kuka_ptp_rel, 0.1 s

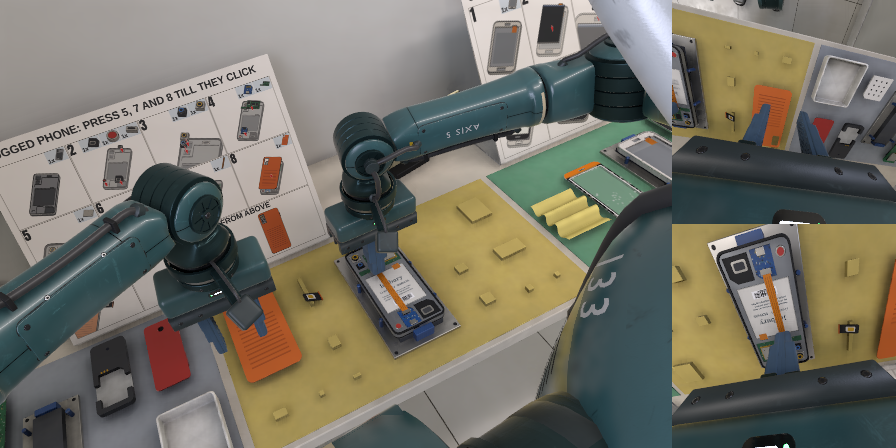R joints 78 11 -91 83 -101 85 -103, 458 11 867, 0 0 -100, 6 100 0, 0. L joints 91 55 -97 115 88 -85 55, 410 223 932, 0 0 -100, 9 100 0, 39. Torso joints 392. Base. Camera 39 223 1422, 66 -26 -70, -47 -87 -13

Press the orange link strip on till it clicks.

R: PTP_REL {A1 -0.11, A2 0.33, A3 -0.23, A4 2.54, A5 -0.11, A6 0.41, A7 2.20}
R: GRIP(1.1)
